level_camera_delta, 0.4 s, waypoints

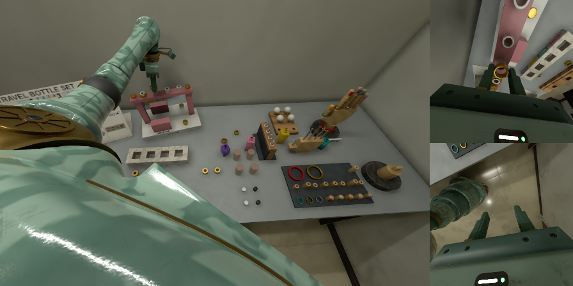R 479 392 -45, 0 100 0, 100 0 -7, 54. L -274 427 598, -20 98 -7, 30 -1 -96, 31. Base. Head 35 56. Camera 665, 0 83 56, 100 0 0

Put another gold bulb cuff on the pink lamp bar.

R500500500 L499509501500500501469 B500500500 E500500
